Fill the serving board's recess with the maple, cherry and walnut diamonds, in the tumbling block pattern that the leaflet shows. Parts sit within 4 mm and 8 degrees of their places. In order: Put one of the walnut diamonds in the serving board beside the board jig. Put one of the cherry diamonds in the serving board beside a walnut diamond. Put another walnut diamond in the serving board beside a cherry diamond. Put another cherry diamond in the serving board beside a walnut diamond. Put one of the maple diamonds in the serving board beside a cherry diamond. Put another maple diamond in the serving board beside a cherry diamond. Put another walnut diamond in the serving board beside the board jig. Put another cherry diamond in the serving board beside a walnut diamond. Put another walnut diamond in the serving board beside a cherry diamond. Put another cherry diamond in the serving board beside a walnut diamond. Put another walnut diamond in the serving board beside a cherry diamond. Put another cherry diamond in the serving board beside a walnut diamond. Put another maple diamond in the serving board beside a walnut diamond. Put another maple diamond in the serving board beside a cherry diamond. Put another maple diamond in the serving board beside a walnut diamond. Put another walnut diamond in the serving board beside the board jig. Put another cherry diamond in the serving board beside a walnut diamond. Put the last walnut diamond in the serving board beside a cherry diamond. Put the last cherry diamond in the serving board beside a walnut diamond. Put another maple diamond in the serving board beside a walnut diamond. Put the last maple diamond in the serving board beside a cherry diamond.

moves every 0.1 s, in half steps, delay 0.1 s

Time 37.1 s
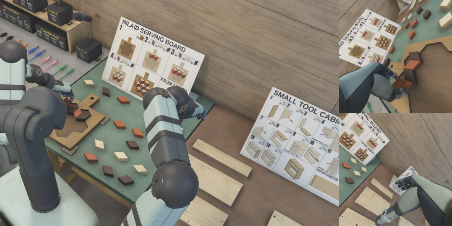C547 R534705429500600500567500574080t513490603i518589604m503590605r489590602e519653342 L421775507500600500412500453015t513480604i513442605m506462553r491464547e404675455

L500500497
L500502497
L501506498500502500500
L501508498
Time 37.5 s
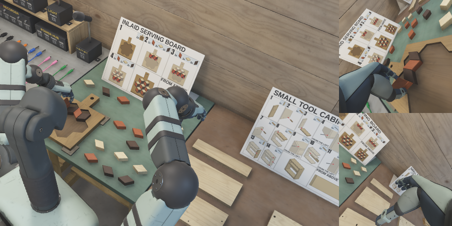C547 R534705429500600500567500574080t513490603i518589604m503590605r489590602e519653342 L421776507500600500412500453015t513480604i513442605m506462553r491464547e404676455

L500508497
L501508496
L501508496
L501510496
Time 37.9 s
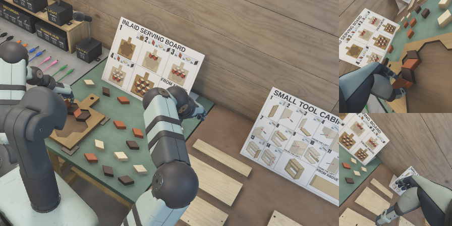C547 R534705429500600500567500574080t513490603i518589604m503590605r489590602e519653342 L421778507500600500412500453015t513480604i513442605m506462553r491464547e404677456

L500510497
L498508499
L500506500
L501506498
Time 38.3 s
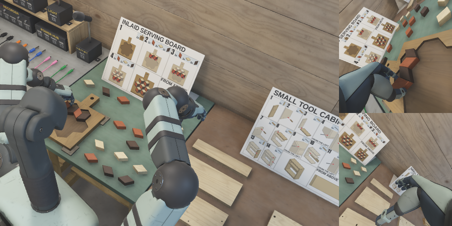C547 R534705429500600500567500574080t513490603i518589604m503590605r489590602e519653342 L421780507500600500412500453015t513480604i513442605m506462553r491464547e403679457

L500506497
hold
hold
Lt501488497i501511497
Lt500495499i500505499
